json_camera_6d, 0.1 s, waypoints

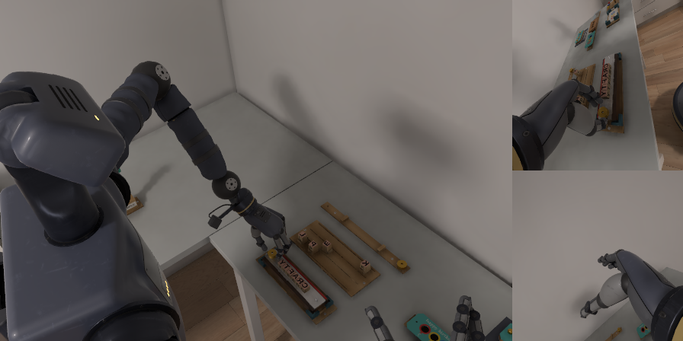R 212 184 618, 8 -70 71, 95 -16 -28, 96, tips 15 -12 123, 21 106 124, 4 106 125, -13 107 122, -28 104 102. L 42 211 1260, 16 74 65, -88 -19 44, 30, tips 15 -24 124, 23 -70 126, 6 -70 126, -10 -40 66, -21 -39 59. Camera 1878, -12 -73 -67
{"right": {"position": [0.212, 0.184, 0.618], "rotation": [-0.312, -0.692, -0.652, 0.946, -0.165, -0.278], "gripper": 0.096, "thumb": [0.015, -0.012, 0.123], "index": [0.021, 0.106, 0.124], "middle": [0.004, 0.106, 0.125], "ring": [-0.013, 0.107, 0.122], "little": [-0.028, 0.104, 0.102]}, "left": {"position": [0.042, 0.211, 1.260], "rotation": [-0.452, 0.641, -0.620, -0.876, -0.191, 0.442], "gripper": 0.030, "thumb": [0.015, -0.024, 0.124], "index": [0.023, -0.070, 0.126], "middle": [0.006, -0.070, 0.126], "ring": [-0.010, -0.040, 0.066], "little": [-0.021, -0.039, 0.059]}}

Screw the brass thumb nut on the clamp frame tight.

{"right": {"position": [0.212, 0.184, 0.618], "rotation": [-0.311, -0.691, -0.652, 0.947, -0.165, -0.276], "gripper": 0.096, "thumb": [0.015, -0.012, 0.123], "index": [0.021, 0.106, 0.124], "middle": [0.004, 0.106, 0.125], "ring": [-0.013, 0.107, 0.122], "little": [-0.028, 0.104, 0.102]}, "left": {"position": [0.043, 0.213, 1.262], "rotation": [0.198, 0.645, -0.738, -0.964, 0.264, -0.028], "gripper": 0.031, "thumb": [0.015, -0.025, 0.124], "index": [0.023, -0.070, 0.126], "middle": [0.006, -0.070, 0.126], "ring": [-0.010, -0.040, 0.066], "little": [-0.021, -0.039, 0.059]}}
